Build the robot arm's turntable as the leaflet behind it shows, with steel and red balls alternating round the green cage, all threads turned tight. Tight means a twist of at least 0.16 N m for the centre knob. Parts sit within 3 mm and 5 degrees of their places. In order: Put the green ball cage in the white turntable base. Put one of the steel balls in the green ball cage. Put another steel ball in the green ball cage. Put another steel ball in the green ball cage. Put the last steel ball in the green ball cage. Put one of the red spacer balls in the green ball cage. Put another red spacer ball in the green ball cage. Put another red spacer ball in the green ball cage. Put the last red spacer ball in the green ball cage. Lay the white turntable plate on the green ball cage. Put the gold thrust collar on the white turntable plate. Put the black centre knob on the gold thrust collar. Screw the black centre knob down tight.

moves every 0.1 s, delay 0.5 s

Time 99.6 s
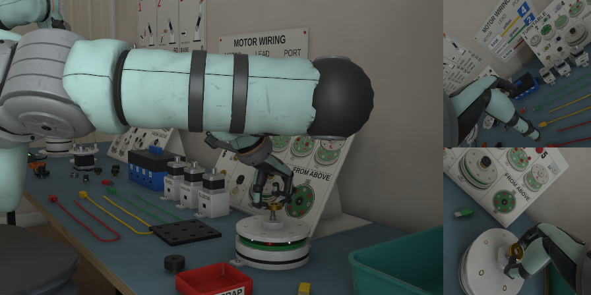C509 R525563461500600500587500549015t514520591i514557591m505538553e530507379 L415508540499600500436499423081t513510603i518411604m503410605e328484521

R499504499
R500505499
hold
hold
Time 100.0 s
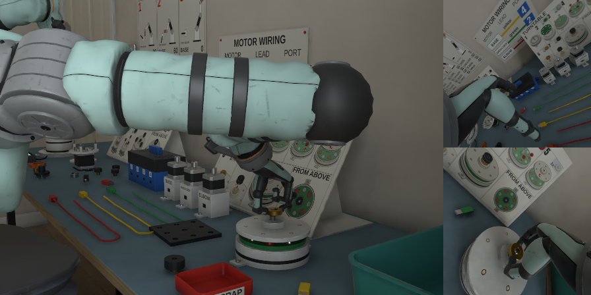C509 R525566461500600500587500548015t514520591i514557591m505538553e530509380 L415508540499600500436499423081t513510603i518411604m503410605e328484521

hold
Rt500503499i501496499
R500497500t500500499i500499500
Rt500499500i500501500
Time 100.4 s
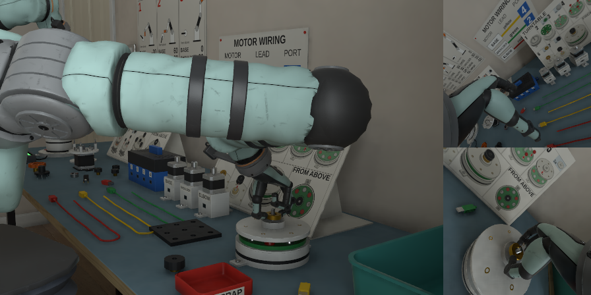C509 R524568461500600500587500549014t514521590i514557591m505538553e530510380 L415508540499600500436499423081t513510603i518411604m503410605e328484521

Rt500498500i500502500
Rt500498500
R500498499t499497500i499503500
Rt499497500
hold
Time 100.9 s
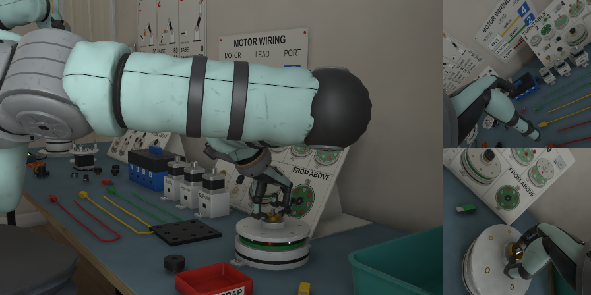C509 R524568461500600500587500548016t514520590i514558592m505538553e530510380 L415508540499600500436499423081t513510603i518411604m503410605e328484521

Ri500502500m500499503
R499497499t500501500m500500505
R499493499t500501500m500500505 L499493498
R500486499501500499500m500500505e497495499 L498486498e501493500
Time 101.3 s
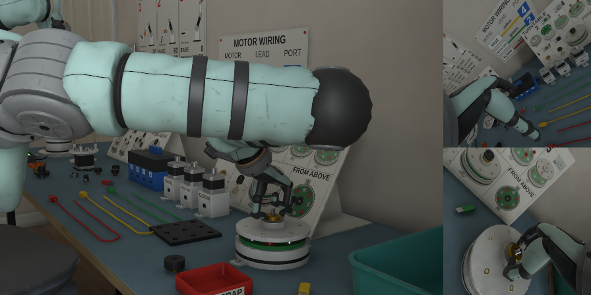C509 R524567461500600500587500548019t514517590i514560592m505538553e530510380 L415508540499600500436499423081t513510603i518411604m503410605e328484521

R500479499m500500504e495490498 L498479498501500499500e501484499
R499474498m500499504e494485498 L498474497e501479498
R498475498e494485499 L498475497e503481499
R499476499e494485499 L500476499e504481500
R500479500e494484499 L501479500e503480499
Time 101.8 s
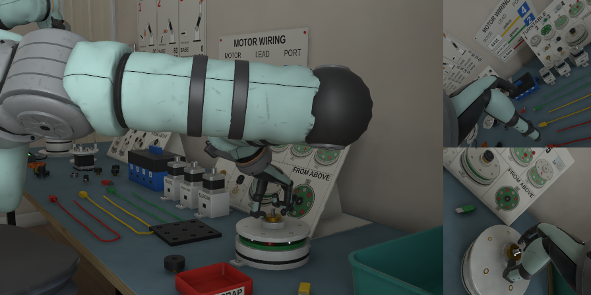C509 R524566461500600500587500548021t513516591i514563592m505537558e530509379 L415506540499600500436499423081t513510603i518411604m503410605e328482520

R500479500e494483499 L501479500e502479498
R500478499e494483499 L500478500e501478498
R500477499e495483499 L499477499e502478498
R499480499e495485500 L499480499e502481498
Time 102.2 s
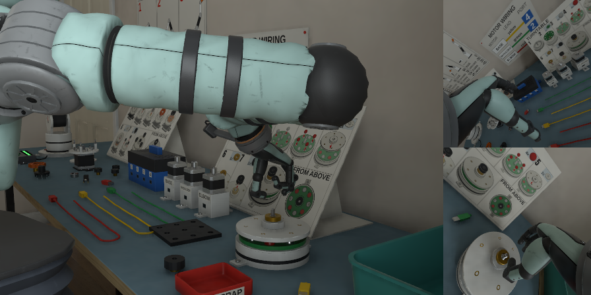C509 R524555460501600501587499548021t513516591i514563592m505536562e527501378 L415495540500600500436501423081t513510603i518411604m503410605e328473519

R499480499e495485500 L500480499e502482499
R500480499e495484500 L500479499e502480499
R500480499e495485500 L500479500e502480499
R499480499500500500500e495486500 L500480500500500500500e502480499
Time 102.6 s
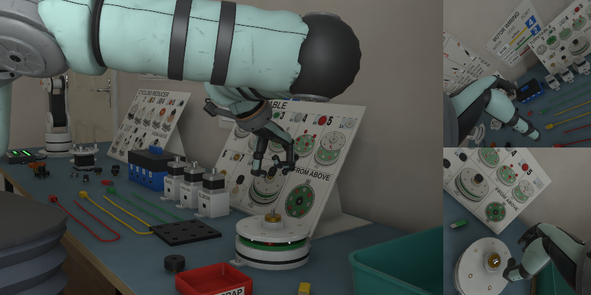C509 R525545461501600501587499548021t513516591i514563592m505536562e525493377 L415486540500600500436500423081t513510603i518411604m503410605e328463518

R499482499e495487500 L500482499e502480499
R500487499e494490501 L500487499e501482499
R500493499e496498501 L500493500500500501500e501489501
R500497500500500500500e498503501 Le502497501
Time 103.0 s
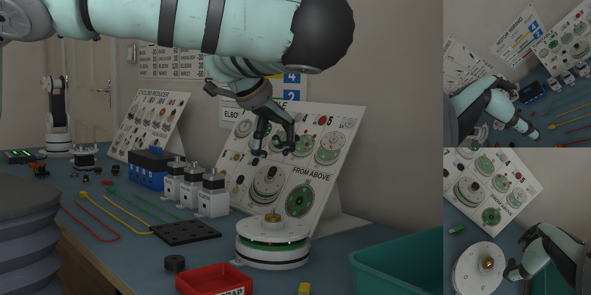C509 R525538461501600501587499548021t513516591i514563592m505536562e523488376 L415479540500600500436500423081t513510603i518411604m503410605e328456517

R500500499 L500499499
R500498500500500500500
hold
hold
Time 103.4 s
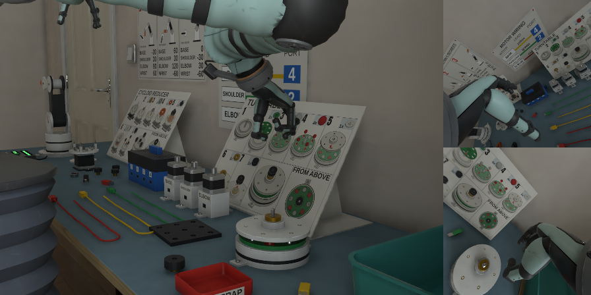C509 R525531461500600500588500548021t513516591i514563592m505536562e521482376 L415472540500600500436500423081t513510603i518411604m503410605e328448516

R499497498t500499501i500501502m500500501
Rt501495507i500507508m499501511
Rt501486513i501517513m499512530
Rt502478512i505522510m499538540
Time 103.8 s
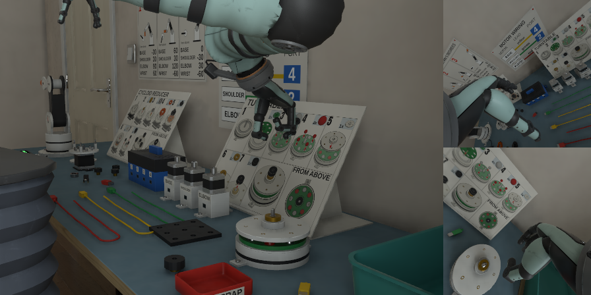C509 R525531461500600500588500548021t513516591i514563592m505536562e521483376 L416472541499600500436499423081t513510603i518411604m503410605e329447516

Rt500478506i504518504m501546531
Rt498486500i504507500m501541514
Ri503503500m501523502
Rm501511500
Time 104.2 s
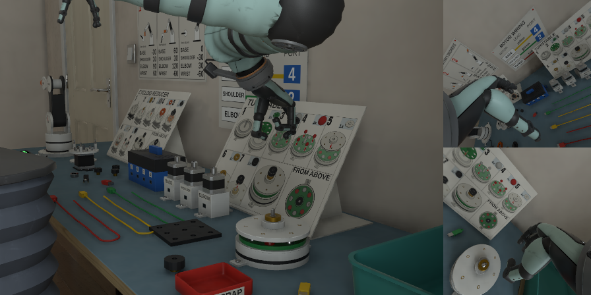C509 R524531461500600500588500548023t513515592i513565595m505536565e521483376 L415471540499600500436499423081t513510603i518411604m503410605e329447516

hold
hold
R488507494500499500500t500503501i500497501m500500499
R475517489500498500500t500512501i500490501m500494499
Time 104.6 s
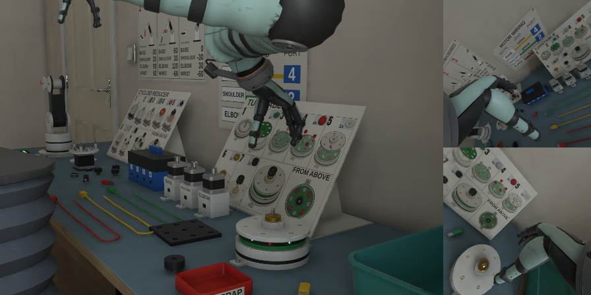C509 R525531461500600500588500548081t514491604i518587605m505582606e521483376 L416471540499600500436499423081t513510603i518411604m503410605e329447516

R466524486500498500500t500517501i500485501m500489500
R461527484500497500500i500488500m500488500
R459529483500496500500t500511500i500489500m500488500
R459530483500496501500i500496500m500488500
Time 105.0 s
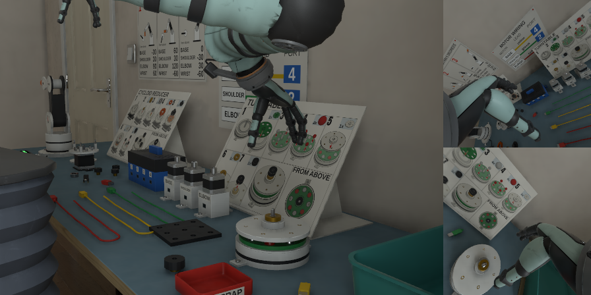C509 R524531460500600500587500548081t513490603i520589604m506589606e520484375 L416471540499600500436499423081t513510603i518411604m503410605e329447516

R459530484500496501500i500495500m500495500
R460530484500496500500t500502500m500495500
R461529483500496500500t500504500i500498500m499500500e487525500
R463528484500497500500t500501500i500499500m500498500e486524500
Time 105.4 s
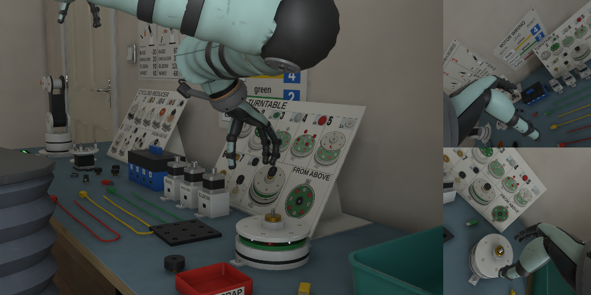C509 R509543454501600500585499552058t513506604i520574605m506578605e518492373 L415471540499600500436499423081t513510603i518411604m503410605e329447516

R472525489500498500500t500503500i500498500m500498500e487520500
R483520493t500499500i500499500
R492511496m500499500
R498503498
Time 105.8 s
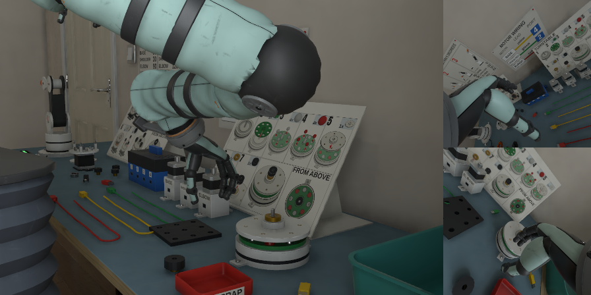C509 R491557447500600500582500557046t513510604i520569605m506570605e512504372 L415471540499600500436499423081t513510603i518411604m503410605e329447516

hold
hold
hold
hold
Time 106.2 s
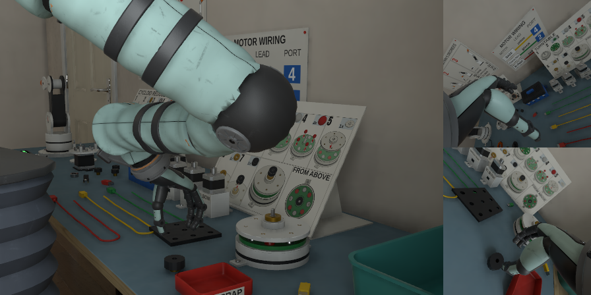C509 R481567443500600500581500559042t513512604i520567605m505568605e508511371 L415471540499600500436499423081t513510603i518411604m503410605e329447516

R500507499
R501516498
R501521498
R500521499
R500518499
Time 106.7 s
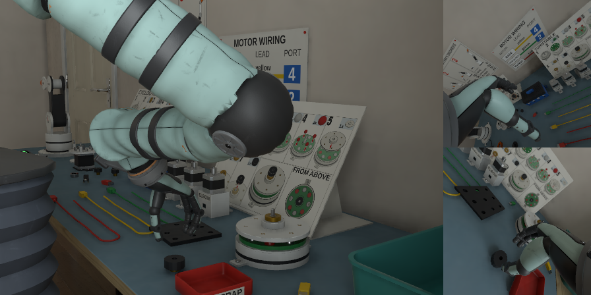C509 R480567443500600500581500559043t513511604i520567605m505568605e508511371 L415471540499600500436499423081t513510603i518411604m503410605e329447516

R500513499e499502503
R499507499
hold
hold
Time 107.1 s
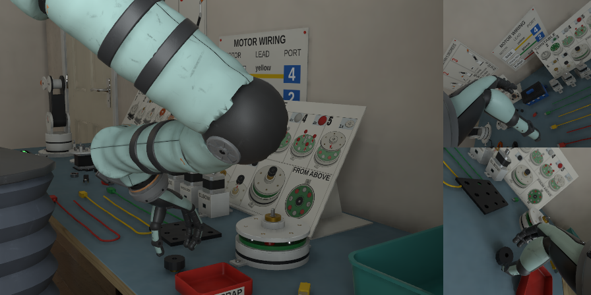C509 R481576443500600500581500559043t513511604i520567605m505568605e506513371 L415471540499600500436499423081t513510603i518411604m503410605e329447516

hold
Rt500505500i500495500m500495500
hold
Ri500495500m500495500
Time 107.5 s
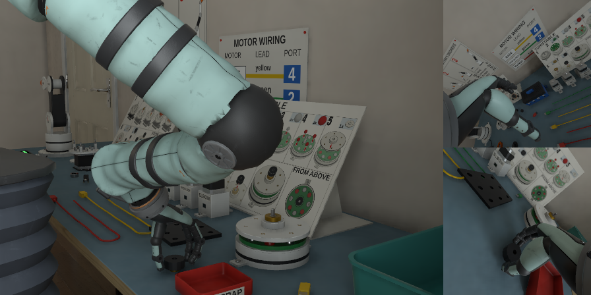C509 R481580443500600500581500559043t513511604i520567605m505568605e505514372 L415471541499600500436499423081t513510603i518411604m503410605e329447516

Rt500504500i500494500m500495500
Rt500504500i500495500m500495500
Rt500499500i500497500m500495500
Rt500502500m500499500
Rt501509499i500496499m500497499
Rt501515497i499494498m500496498
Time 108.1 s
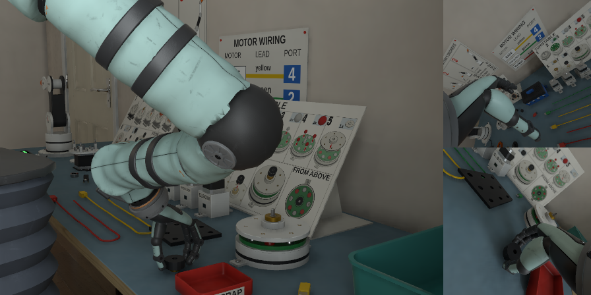C509 R481580443500600500581500559034t513516605i520562605m505563605e505514372 L415471540499600500436499423081t513510603i518411604m503410605e329447516

Rt501512498
Rt501512498i499493499m500495499
Rm500494499
hold
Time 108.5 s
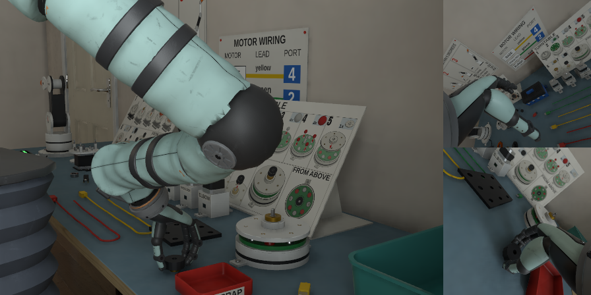C509 R481580443500600500581500559031t513516605i520560606m505560606e505514372 L415471540499600500436499423081t513510603i518411604m503410605e329447516

Rm500494498
hold
R500492500500499500500
R500480502
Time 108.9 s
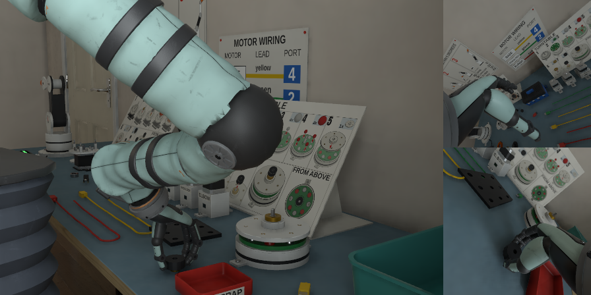C509 R481580443500600500581500559030t513517605i520560606m505559605e505514372 L415471540499600500436499423081t513510603i518411604m503410605e329447516

R506478507500497500500
R517485514500492500500
R525487518500488500500t501514497e519471508
R531480516500485500500i499493498e522463504 L500499499
R534473513500485501500t501516496i499492498m500494498e521459498
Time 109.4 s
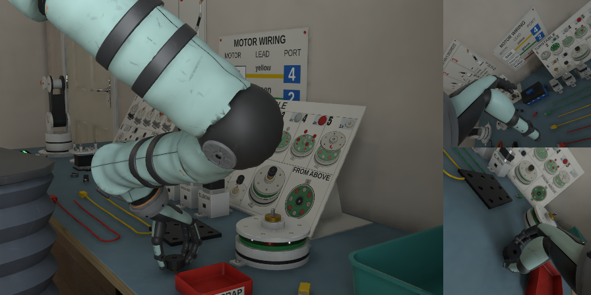C509 R481578443500600500580500560030t513517605i520559606m506559605e506513372 L415471540499600500436499423081t513510603i518411604m503410605e329447516

R535469512501486501500t501517496m500493498e518459495
R536468512501486500500
R536469512500486500500t501516496i499491498
R536471512500486500500
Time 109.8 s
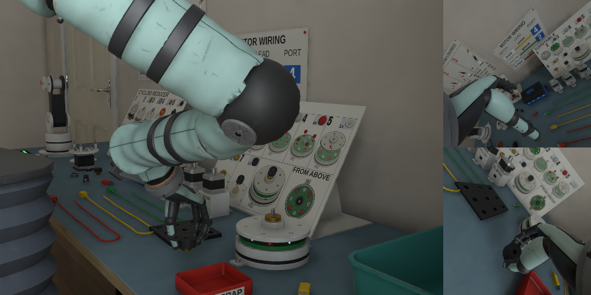C509 R487572449500600500573500568029t513517605i520559606m506559605e511506374 L415471540499600500436499423081t513510603i518411604m503410605e329447516

R537474511500486500500
R533485508500486500500
R528499505500486500500
R520509502501489500500
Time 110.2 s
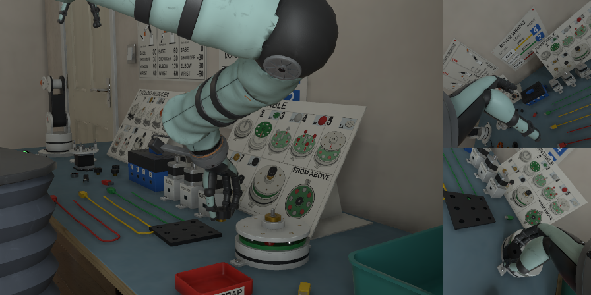C509 R505559456500600500554500584029t513517605i520559606m506559605e520484372 L415471540499600500436499423081t513510603i518411604m503410605e329447516

R512512500501494500500
R505510498
R501504498
hold
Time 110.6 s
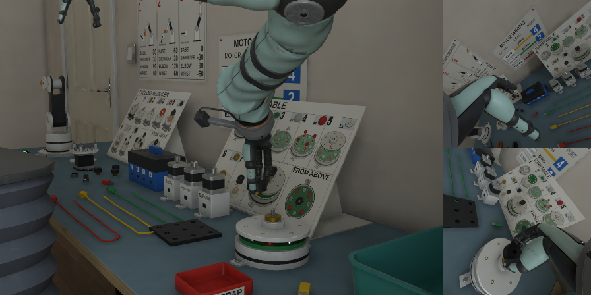C509 R520551460500600499535501594029t513517604i520559606m506559605e522475372 L415471541499600500436499423081t513510603i518411604m503410605e329447516

hold
R499499499
R498501499
R498503500
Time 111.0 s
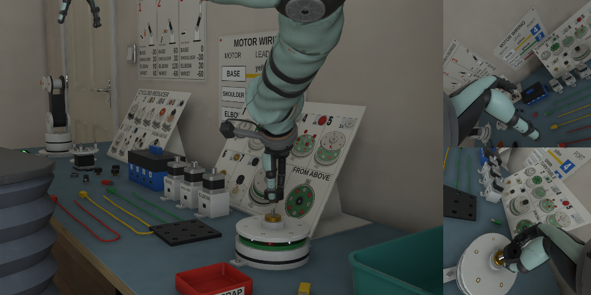C509 R525556461499600500527500596029t513517604i520559606m506559605e522476373 L416471540499600500436499423081t513510603i518411604m503410605e329447516

R498504499
R499503499
R499503499
R499504499
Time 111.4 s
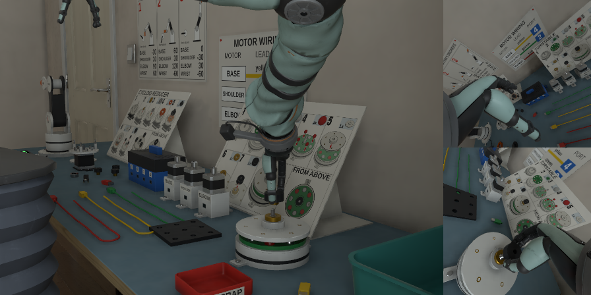C509 R524556461500600500527500596029t513517604i520559606m506559605e522477373 L415471540499600500436499423081t513510603i518411604m503410605e329447516

R499504499
R500503499
hold
R499499499
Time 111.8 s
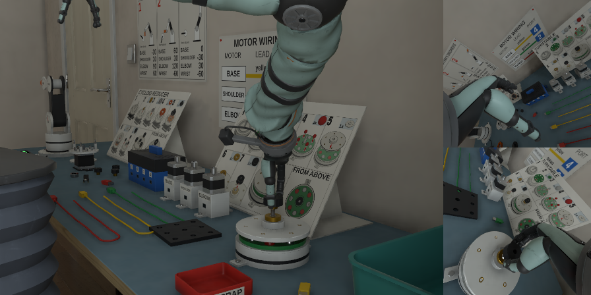C509 R524558461500600500527500596029t513517604i520559606m506559605e522478373 L416471540499600500436499423081t513510603i518411604m503410605e329447516

hold
hold
R499499499500504500500t502518496m499492497
R499500499500512500500
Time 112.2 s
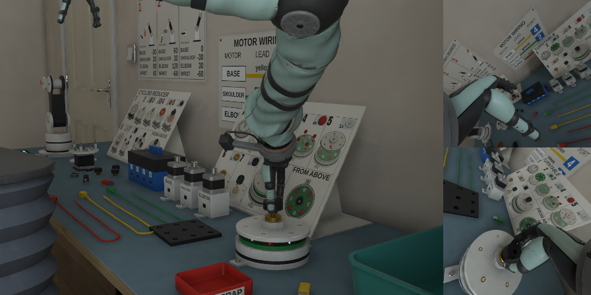C509 R524560461500600500527500596029t513517604i520559606m506559605e521479374 L415471540499600500436499423081t513510603i518411604m503410605e329447516

R499500499500527500500e497515501
R499500499500541500500
R499499499500548500500
R499499499500550499500
R499500500500549499500e489521531
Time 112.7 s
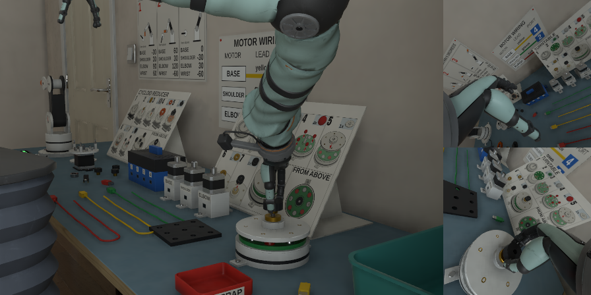C509 R524560461500600500535500594029t512517604i520559605m505559605e521481373 L415471540499600500436499423081t513510603i518411604m503410605e329447516

R499499500500549499500
R499499500499549499500
R499499500499546500500e484512536
R499499500499528500500
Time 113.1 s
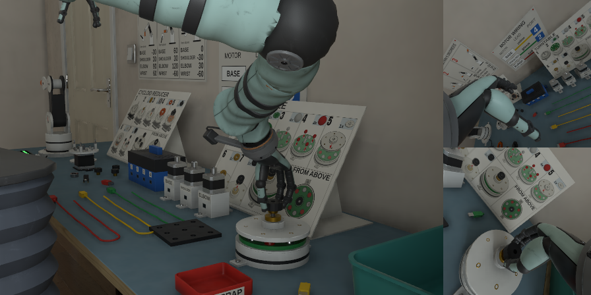C509 R524560460499600500586500551029t512518604i520559606m505559605e518491378 L415471540499600500436499423081t513510603i518411604m503410605e329447516

R499499500499510499500
hold
R499499499
Rt503513497i499493498m500494498
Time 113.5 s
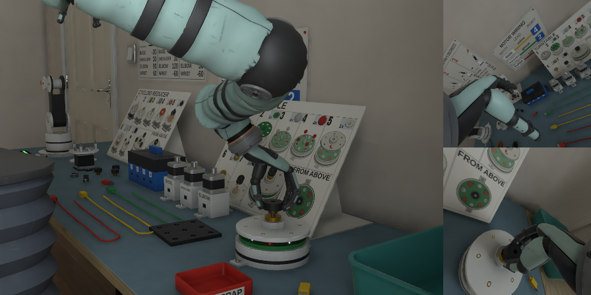C509 R524560460499600501598501482029t512518604i520559606m505559605e512497392 L415471541499600500436499423081t513510603i518411604m503410605e329447516

R499499500500499500500t501504499i500498499m500498499
R499499500500498500500t500499500i500501500m500501500
R499499499501496500500t500499500i500501500m500501500
R499499499501491500500t500498500i500502500m500501500
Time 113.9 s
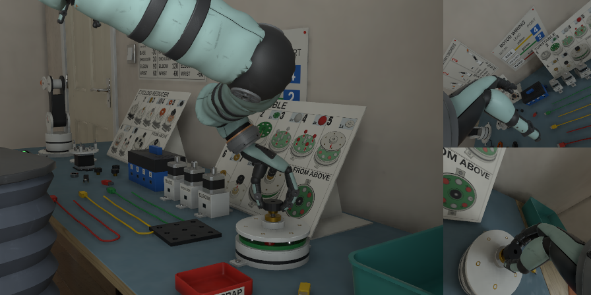C509 R524560460500600500596500473029t512518604i520559606m505559605e511498395 L415471540499600500436499423081t513510603i518411604m503410605e329447516

R500499499500475500500t500497500i500502500m500502500
R500499499500457500500t500496500i500503500m500503500
R499499499500449501500t500498500
R500498498500448501500i500502500e514479467
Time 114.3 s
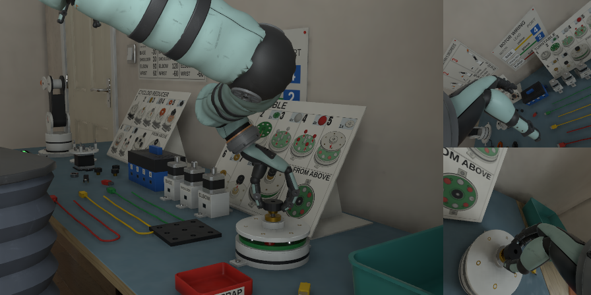C509 R524560460500600500597500477032t512516604i520561605m505561605e512497394 L415471540499600500436499423081t513510603i518411604m503410605e329447516

R500498498501448500500
R500498499501448501500t501500500
R500499499500448501500e508472488
R500499499501450501500
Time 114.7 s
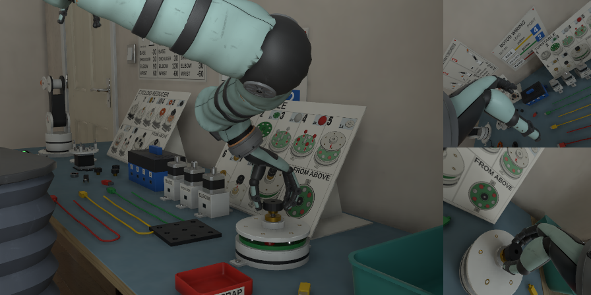C509 R524560461500600499595500531038t512513604i520564605m505564605e516494383 L415471541499600500436499423081t513510603i518411604m503410605e329447516

R500497499501461501500t500501500
R501496499501472501500e504467521
R502497499501478501500e502477519
R503497500501479500500
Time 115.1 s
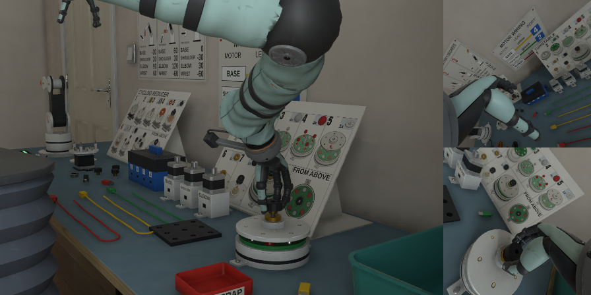C509 R523561460500600498545501589039t512513604i520565605m505565605e521484374 L415471540499600500436499423081t513510603i518411604m503410605e329447516

R500497501500475500500
R499498499499463500500
R499498498500452501500
R499498499501448501500m501500500
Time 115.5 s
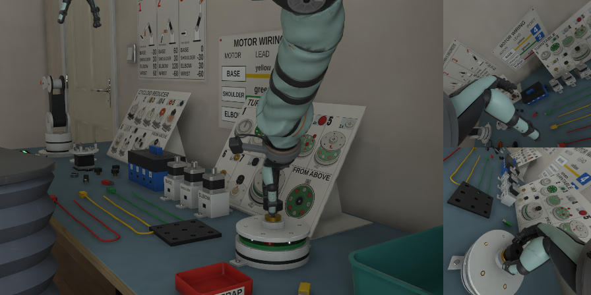C509 R524561460500600500498500600038t512514604i520565605m505565605e522471380 L416471540499600500436499423081t513510603i518411604m503410605e329447516

R499499501501448500500
R499499501500448500500e479518554
R499498500499454500500e475515554
R498498499499474499500
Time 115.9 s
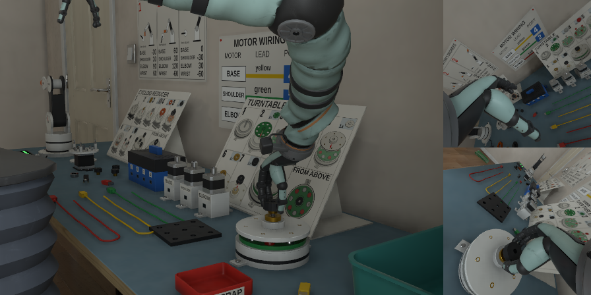C509 R524560460501600498455502589038t512514604i520565605m505565605e521480378 L415471540499600500436499423081t513510603i518411604m503410605e329447516

hold
R499498498499499499500
hold
hold
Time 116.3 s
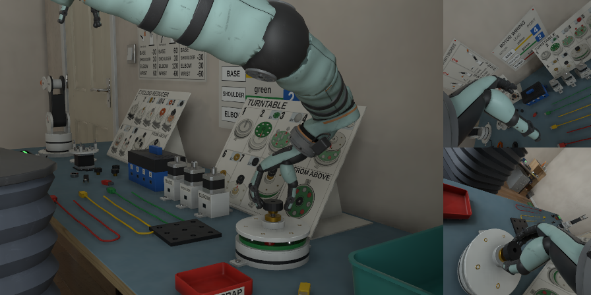C509 R524560461499600501405499532038t512514604i520565605m506565605e515491394 L416471541499600500436499423081t513510603i518411604m503410605e329447516

R500499499t500504500i500496500m500496500
R500499499500502500500t500505500i500495500m500495500
R500498499500505500500i500495500m500495500
R499498498500510499500t500499500i500499500m500495500
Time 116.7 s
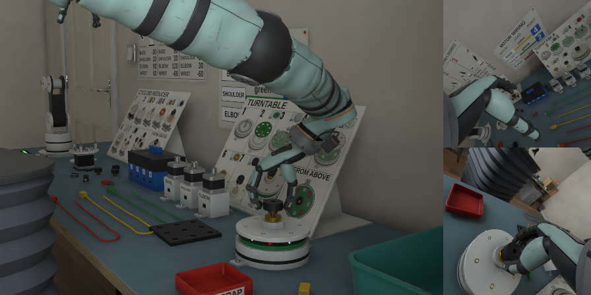C509 R524560461499600500402499518038t512514604i520565605m506565605e511493402 L415471540499600500436499423081t513510603i518411604m503410605e329447516

R499499498500526499500t500502500i499498500m500499500
R500499498500543500500t501509499i499495499m499497499
R500498498500550500500t502517496i499492498m499494497
R500498498501552500500t503518496i499492498m499493497
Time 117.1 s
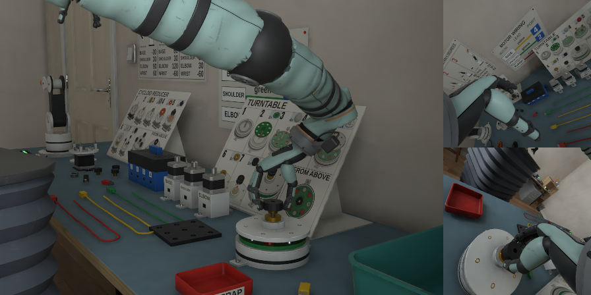C509 R524560461499600500402499520032t512517604i521562606m506561605e511493401 L415471541499600500436499423081t513510603i518411604m503410605e329447516

R500498498501551500500t504518496i499490498m500492498
R499498499501549500500m500492498
R499498499501544500500t503516496
R497498499502539501500e501496490
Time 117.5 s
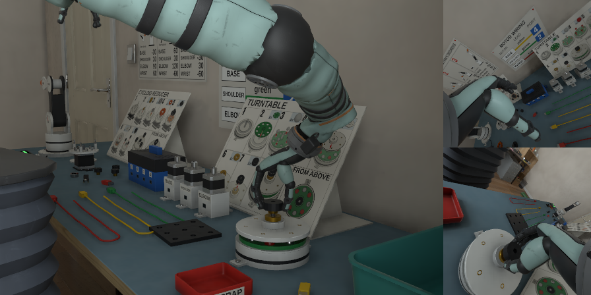C509 R524560461501600498428502569030t511518604i520560605m505560605e517492383 L415471540499600500436499423081t513510603i518411604m503410605e329447516

R497498499501538500500e493521488
R497499499501543500500
R498498500501550499500
R499498500501553499500t506516496
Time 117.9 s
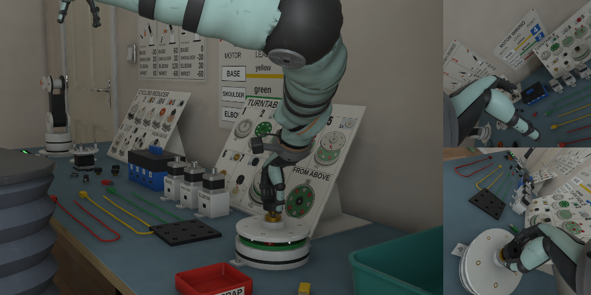C509 R524560460500600498493502600029t512518604i521560605m505559605e520485372 L415471540499600500436499423081t513510603i518411604m503410605e329447516

R499498500500553499500
R499498501500552499500
R499498501500552499500
R499498501499553499500e475526542
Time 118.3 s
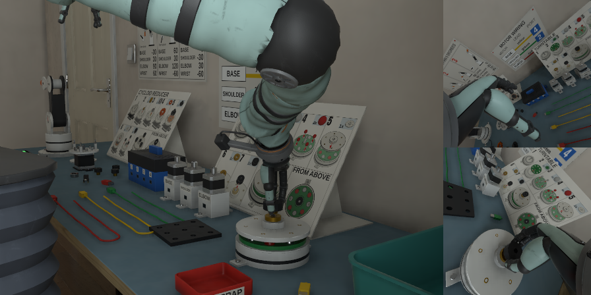C509 R524560460499600499555501584029t510519604i521560606m505560605e516495369 L416471540499600500436499423081t513510603i518411604m503410605e329447516

R499498501499549499500
R498497501499530498500
R499497501499511499500
hold
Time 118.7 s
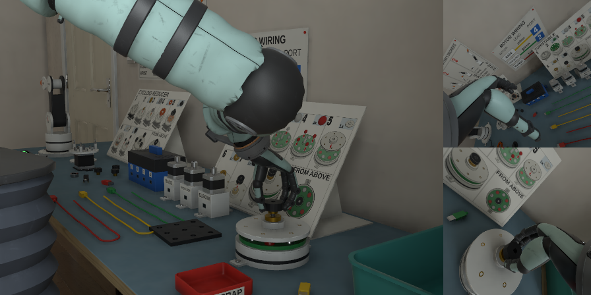C509 R524560460499600501598501520029t512518604i521559606m505559605e509509380 L415471540499600500436499423081t513510603i518411604m503410605e329447516

hold
R499498499500500500500
hold
hold
